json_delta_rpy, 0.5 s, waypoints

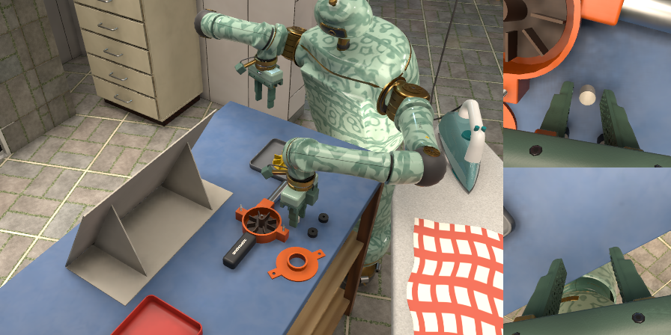R 402 -105 913, 1 0 -100, 3 -100 0, 48. L 605 284 834, 0 1 -100, -94 -34 -1, 30. Base. Camera 1200 868 1722, -46 -60 -66, -79 61 0

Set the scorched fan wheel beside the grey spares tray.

{"right": {"position": {"x": 0.0, "y": -0.1, "z": -0.1}}, "left": {"position": {"x": 28.3, "y": -11.6, "z": 58.5}, "rotation": {"roll": -0.1, "pitch": 0.0, "yaw": 0.0}, "grip": 0.38}, "base": {"forward": 0.0, "left": 0.2, "turn_left": 0.0}}
